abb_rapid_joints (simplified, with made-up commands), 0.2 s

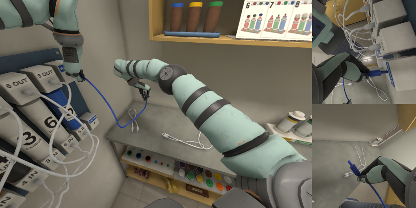R joints 108 21 -120 37 -117 138 -97, 565 -188 1165, -4 2 -100, -37 -93 0, 0, tips 13 35 105, 14 45 106, 6 38 52. L joints 127 33 -97 58 -101 123 -3, 531 65 1356, 67 2 -75, 74 -17 65, 0, tips 7 -34 104, 17 -43 106, 4 -42 106. Torso joints 364. Base. Head -24 36. Camera 86 -39 1509, 72 -33 -61, -41 -91 1
T_ROB_R: MoveAbsJ [108.4,21.0,-120.5,37.4,-117.3,138.2,-96.8], v10, fine, tool0;
T_ROB_R: g_MoveTo 0.0;
T_ROB_R: Set_thumb [13.0,34.6,105.1];
T_ROB_R: Set_index [13.7,45.2,106.0];
T_ROB_R: Set_middle [5.6,37.8,52.0];
T_ROB_L: MoveAbsJ [127.3,32.9,-97.4,57.6,-100.8,123.3,-2.8], v10, fine, tool0;
T_ROB_L: g_MoveTo 0.0;
T_ROB_L: Set_thumb [7.0,-34.2,103.8];
T_ROB_L: Set_index [17.1,-42.6,105.6];
T_ROB_L: Set_middle [4.5,-42.0,105.9];
Set_torso [363.5];
Set_base [0.0,0.0,0.0];
Set_head [-24.0,35.9];

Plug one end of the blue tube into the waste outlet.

T_ROB_R: MoveAbsJ [108.4,20.8,-120.6,37.0,-117.3,138.3,-97.0], v10, fine, tool0;
T_ROB_R: Set_thumb [14.0,49.2,99.9];
T_ROB_R: Set_index [16.7,28.8,99.9];
T_ROB_R: Set_middle [5.5,37.8,52.4];
T_ROB_L: MoveAbsJ [127.3,32.9,-97.2,57.9,-100.7,123.3,-2.3], v10, fine, tool0;
T_ROB_L: Set_thumb [14.1,-52.4,97.0];
T_ROB_L: Set_index [16.2,-26.2,98.7];
T_ROB_L: Set_middle [4.4,-34.7,102.5];
